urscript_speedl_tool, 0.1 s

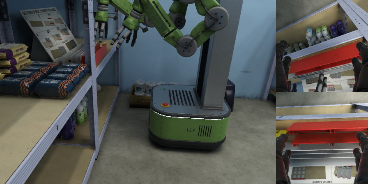R -212 222 1321, -12 99 2, -7 1 -100, 126, tips 18 -74 147, 18 74 147, -18 74 147, -18 -74 147. L -71 226 1179, -40 91 12, -47 -9 -88, 126, tips 18 74 147, 18 -74 147, -18 -74 147, -18 74 147. Base. Camera 817, 1 39 92, 100 -3 0

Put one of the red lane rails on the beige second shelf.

speedl(in_tool([-0.045, 0.196, 0.019, 0.00, 0.32, -0.04]), a=5) # right
rq_move(0) # right
set_thumb([0.000, 0.000, 0.000]) # right
set_index([0.000, 0.000, 0.000]) # right
set_middle([0.000, 0.000, 0.000]) # right
set_ring([0.000, 0.000, 0.000]) # right
speedl(in_tool([0.002, 0.004, 0.001, 0.00, 0.00, 0.00]), a=5) # left
rq_move(0) # left
set_thumb([0.000, 0.000, 0.000]) # left
set_index([0.000, 0.000, 0.000]) # left
set_middle([0.000, 0.000, 0.000]) # left
set_ring([0.000, 0.000, 0.000]) # left
set_base([0.000, 0.000, 0.00])
